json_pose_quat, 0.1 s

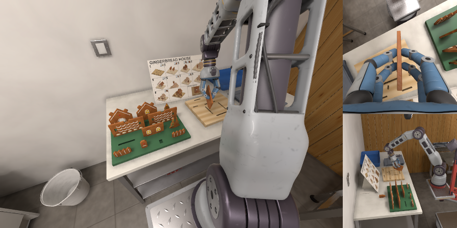R 692 -228 173, -41 5 -91, 37 92 -12, 3, tips 18 -10 146, 18 9 146, -18 10 146, -18 -9 146. Base. Camera 290 159 531, 67 -27 -69, -38 -93 0
{"arm": {"position": [0.692, -0.228, 0.173], "rotation": [0.208, -0.199, -0.957, 0.017], "gripper": 0.003, "thumb": [0.018, -0.010, 0.146], "index": [0.018, 0.009, 0.146], "middle": [-0.018, 0.010, 0.146], "ring": [-0.018, -0.009, 0.146]}, "base": [0.000, 0.000, 0.000]}

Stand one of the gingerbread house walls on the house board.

{"arm": {"position": [0.708, -0.283, 0.170], "rotation": [0.234, -0.149, -0.957, 0.086], "gripper": 0.000, "thumb": [0.018, -0.002, 0.142], "index": [0.018, -0.003, 0.140], "middle": [-0.018, -0.004, 0.140], "ring": [-0.018, 0.004, 0.140]}}
